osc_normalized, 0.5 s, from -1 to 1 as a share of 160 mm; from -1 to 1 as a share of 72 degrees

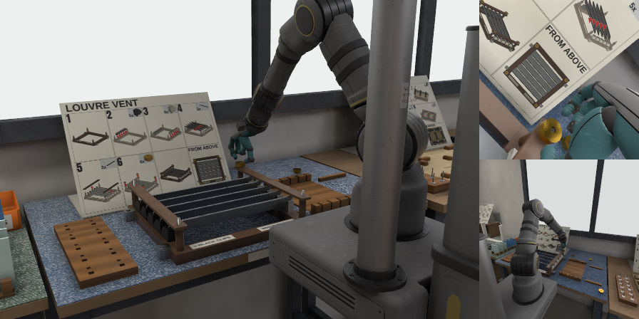R 555 16 90, 0 0 -100, 100 5 0, 27, tips 13 12 90, 13 67 91, 5 36 63. Base. Camera -466 625 421, 83 -49 -26, -51 -86 -1

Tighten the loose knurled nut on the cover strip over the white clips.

[0.002, -0.004, -0.064, -0.004, 0.000, 0.015, 0.55, 0.003, 0.021, -0.004, 0.009, -0.044, -0.001, -0.002, 0.007, -0.001, 0.000, 0.000, 0.000]
